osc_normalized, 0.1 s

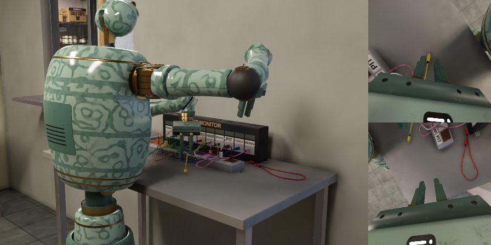R 373 -366 1086, 5 29 -96, 98 -20 -1, 23. L 346 -108 908, -37 -33 -87, -67 74 0, 23. Base. Camera -809 -1220 1311, 71 69 -18, 70 -72 0

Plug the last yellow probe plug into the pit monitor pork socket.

[0.000, 0.000, 0.000, 0.000, 0.000, 0.000, 0.57, -0.006, 0.001, -0.043, 0.000, 0.000, 0.000, 0.58, 0.000, 0.000, 0.000]
